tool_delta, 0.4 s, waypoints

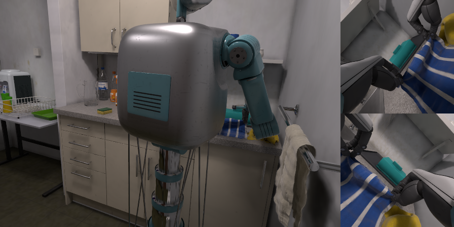R 463 324 1200, 10 94 32, 29 -33 90, 0, tips 14 38 124, 22 47 125, 4 48 125. L 302 325 1255, 13 94 31, -59 32 -74, 0, tips 18 -46 122, 21 -58 126, 3 -45 121. Base. Camera 706, 1 25 97, 100 -5 0

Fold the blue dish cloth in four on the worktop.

R484498499t509546471i494470480m502483489 L517497500t505462474i497534481m502506496 B498516500
